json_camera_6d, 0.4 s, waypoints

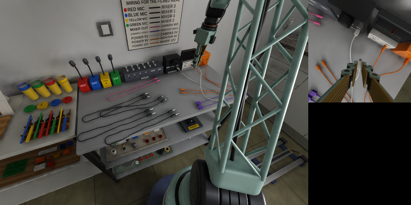R 312 -289 914, -6 65 76, 73 -49 48, 14. Base. Head -22 47. Camera 607, 0 -68 -74
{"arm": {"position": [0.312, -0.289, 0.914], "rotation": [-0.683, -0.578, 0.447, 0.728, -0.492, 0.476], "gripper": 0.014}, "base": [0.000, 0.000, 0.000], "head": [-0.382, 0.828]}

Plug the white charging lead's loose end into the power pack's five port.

{"arm": {"position": [0.410, -0.330, 1.010], "rotation": [-0.386, -0.718, 0.579, 0.922, -0.288, 0.257], "gripper": 0.000}, "base": [0.000, 0.000, 0.000], "head": [-0.382, 0.828]}
